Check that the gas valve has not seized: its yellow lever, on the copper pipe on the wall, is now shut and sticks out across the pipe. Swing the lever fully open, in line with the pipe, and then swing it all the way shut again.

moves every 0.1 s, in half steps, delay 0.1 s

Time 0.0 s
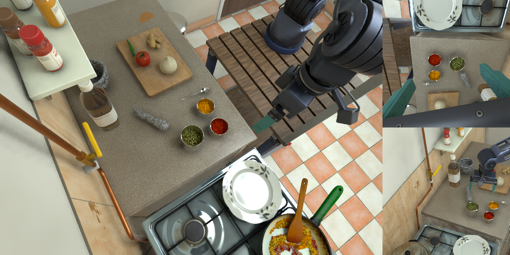C567 R555613303485599499433490426110e599531421

hold
R494502501501502504500
R486506502499502508500
R472512503499506516500
R460518505498508525500
R446522505496512533500
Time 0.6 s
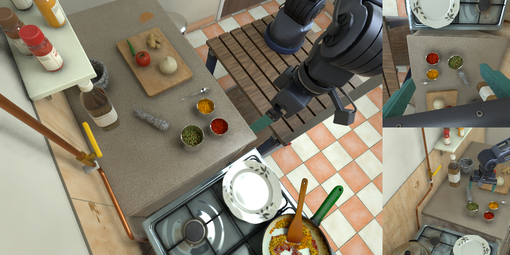C567 R552614303479598500432485428110e600531421

R438524507493512540500
R430524508491514544500
R426522507488514547492
R422522507486514547500
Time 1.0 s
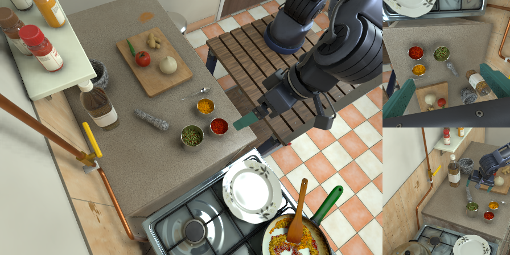C567 R541619305458591498432468434110e602531420

R419524510483512545481
R414526509483512545500
R408530510481512546489
R404534508480510546500
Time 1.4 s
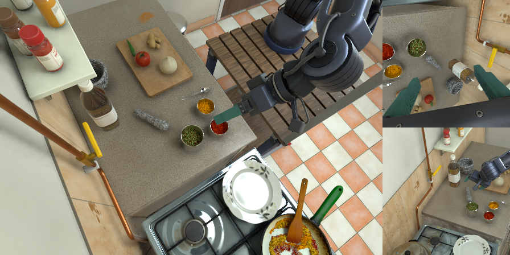C567 R527623306436576495439445443081e603531418

R396538510480510546489
R392542508477508545500
R386546509477506545489
R384548508475504543500
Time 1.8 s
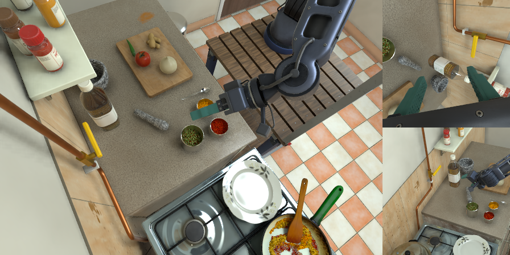C567 R510629308418556491453425454060e600534412

R383548506473502541491
R384546508468500540500
R386544507466496538500e443546449
R388542507463494535500
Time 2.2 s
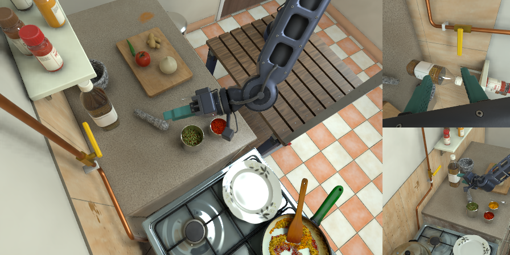C567 R491637309407534485472409468049e591541403

R390540507463494533500
R396538510463492531500
R408536510466492526500
R424532509471492521500
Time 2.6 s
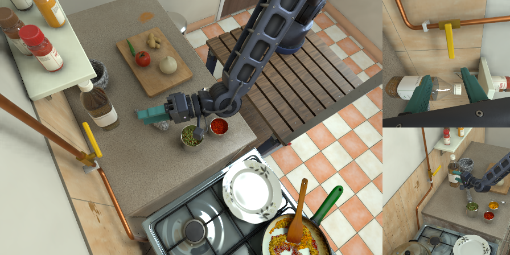C567 R474643310404515478488402485049e582548398

R442526508478494516500
R462518504486496511500
R478510504
R492504501498498502500
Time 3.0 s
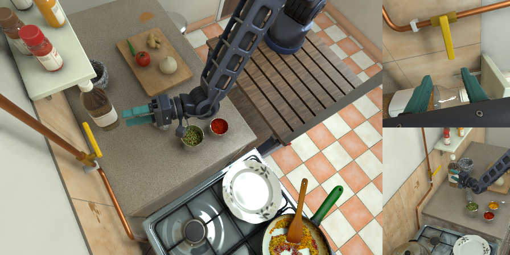C567 R463648311404501473499400500049e571556395

hold
hold
hold
R487494494
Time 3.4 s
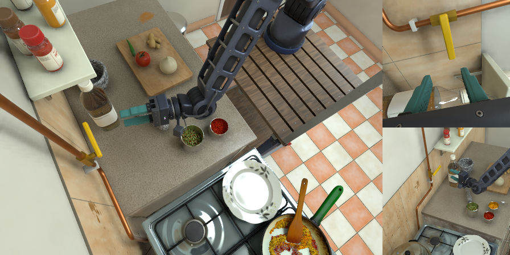C567 R462648311404500473500400500049e571556395

R473488486
R451482476e488516488
R437482466
R426482460
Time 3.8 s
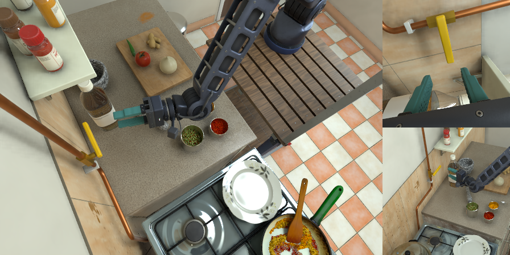C567 R456646308404500473500400500049e569558393

R424488458
R431492463
R444496467
R457498475
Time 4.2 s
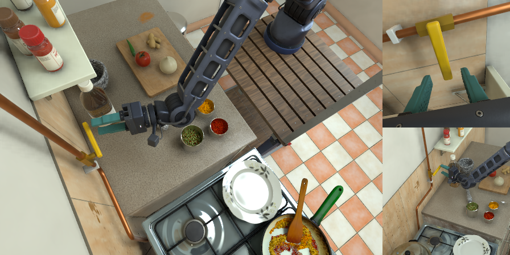C567 R444644302404500473500400500049e563564390

R470498481500500500460
R482500489500500500460
R491498493500500500460
R495500497500500500460
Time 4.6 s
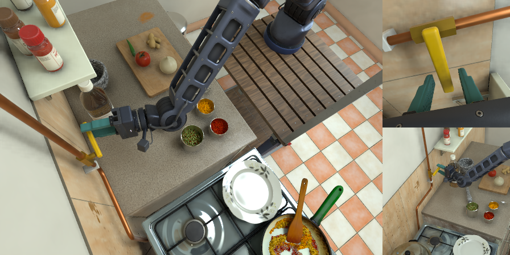C567 R440644299404500473500400500030e561566389

hold
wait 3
R500496498505500503500
R500490498512500508500
R500484498520500513500e516500485
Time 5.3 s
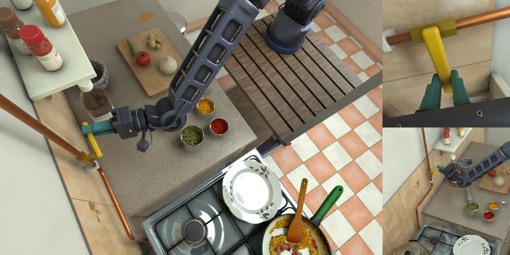C567 R440644299404500473501400498018e561566389

R499478496529500517500
R501474496536500522500
R503470493541500523500
R503470491543500525500
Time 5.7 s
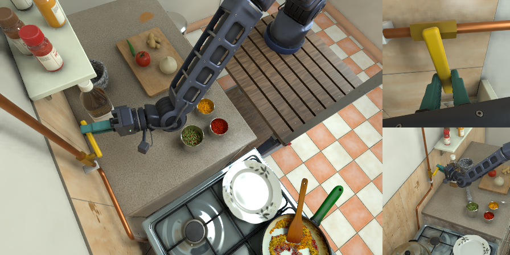C567 R440640299404494472512403480017e565566386

R504470489543500527500
R506470487543500527500
R508470486543500527500
R507472485543500527500
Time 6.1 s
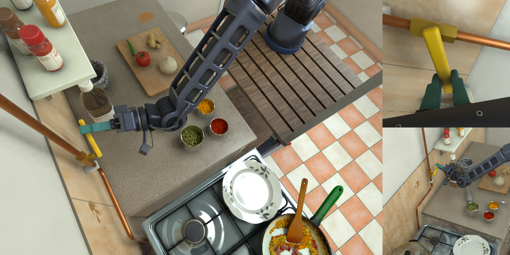C567 R441635297405487470525413457017e568566383

R509474482543500527500
R509474480543500527500e525502478
R511476480543500527500e526502475
R512478478543500527500
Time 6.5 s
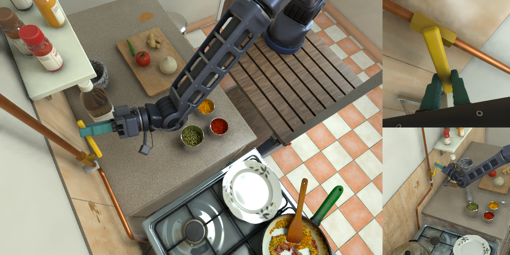C567 R442631294408481466537431438018e571566380

R512480478543500525500
R512482476543500525500
R514484475543500527500
R514486473543500527500
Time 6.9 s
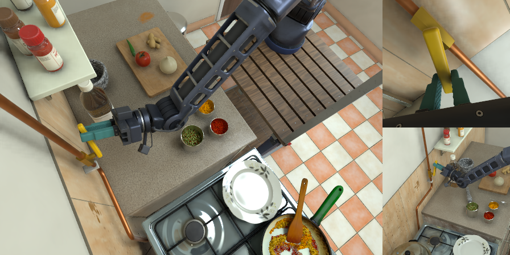C567 R445629291411477461546454424018e575567377

R516488473543500527500
R516490473543500527500
R516492473543500525500
R514494475539500524500e525508478
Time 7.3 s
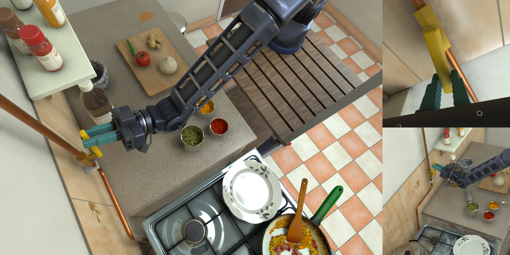C567 R447627287415475455550482416018e578567374

R512496478534500521500
R509498482525500516500
R506498487518500511500e500500500
R505498491511500506500e493498505
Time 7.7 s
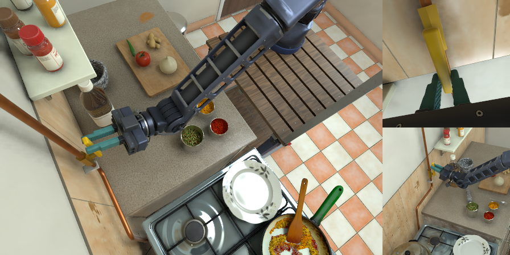C567 R449627284417474450551501414018e581568371

hold
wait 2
R500498498500500500500
R498498500493500497500
R495498507484500491500
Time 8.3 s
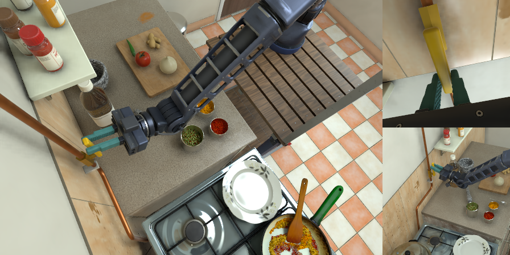C567 R449627284417474451551501414018e579568372

R490500514473500484500
R487502518466500479500
R486502523462500478500
R486506523459500477500
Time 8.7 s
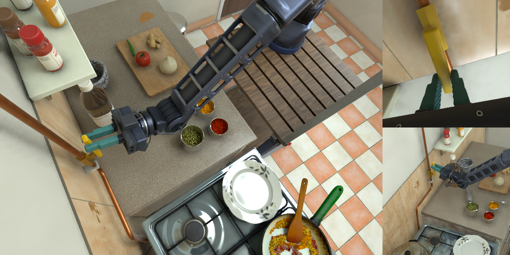C567 R447627286415475454551485415018e577567375

R486508523459500477500
R486510523457500475500
R486512523457500475500
R485514521457500475500e482498515
